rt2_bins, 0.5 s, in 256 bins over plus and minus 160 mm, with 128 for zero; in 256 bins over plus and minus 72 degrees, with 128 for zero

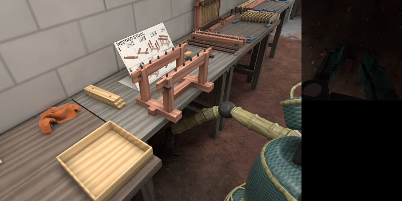R 831 200 46, 1 3 -100, 83 -56 0, 43. Base. Camera -206 704 1438, 76 -28 -59, -41 -91 -10

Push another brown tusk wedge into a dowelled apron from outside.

0 130 131 127 126 129 128 156 128 128 128
